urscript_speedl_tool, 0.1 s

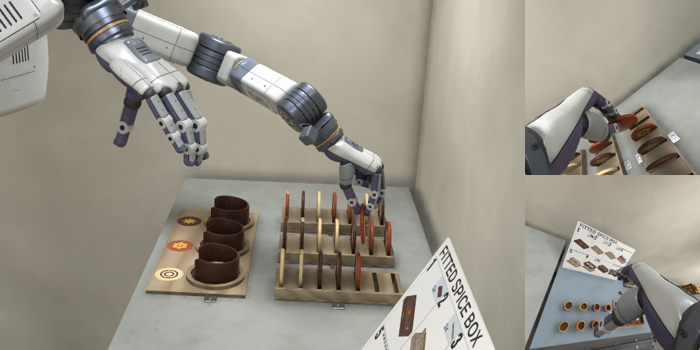R -123 295 936, 0 100 0, 90 0 -44, 96, tips 15 -12 123, 21 106 124, 4 106 125, -13 107 122, -28 104 102. L 202 540 1352, 10 99 -2, -99 11 14, 2, tips 15 -37 124, 23 -54 126, 7 -54 125, -10 -40 58, -22 -40 52. Base. Camera 1511, 1 33 94, 100 -2 0

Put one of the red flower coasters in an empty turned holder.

speedl(in_tool([0.000, 0.000, 0.000, 0.00, 0.00, 0.00]), a=5) # right
rq_move(0) # right
set_thumb([0.000, 0.000, 0.000]) # right
set_index([0.000, 0.000, 0.000]) # right
set_middle([0.000, 0.000, 0.000]) # right
set_ring([0.000, 0.000, 0.000]) # right
set_little([0.000, 0.000, 0.000]) # right
speedl(in_tool([-0.079, 0.252, -0.047, 0.74, 0.07, 0.52]), a=5) # left
rq_move(255) # left
set_thumb([0.000, 0.000, 0.000]) # left
set_index([0.000, 0.000, 0.000]) # left
set_middle([0.000, 0.000, 0.000]) # left
set_ring([0.000, 0.000, 0.000]) # left
set_little([0.000, 0.000, 0.000]) # left
set_base([0.000, 0.000, 0.00])
